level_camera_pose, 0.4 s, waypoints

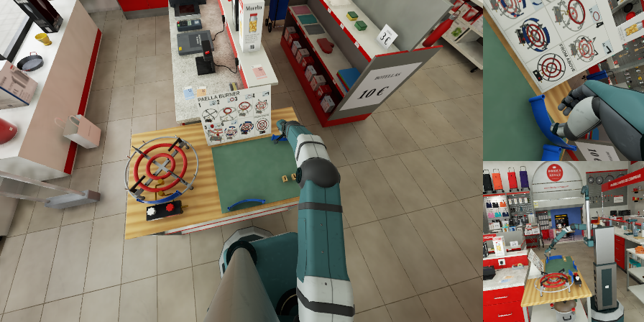R 241 810 540, 30 95 5, -29 4 96, 28, tips 15 25 124, 21 69 125, 4 68 126. Base. Head 77 66. Camera 921, 0 91 41, 100 0 0
R560702385530595505471504596028t500500500i500500500m500500500 B500500500 E500500

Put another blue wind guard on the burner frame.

Rt500500501 B548500500
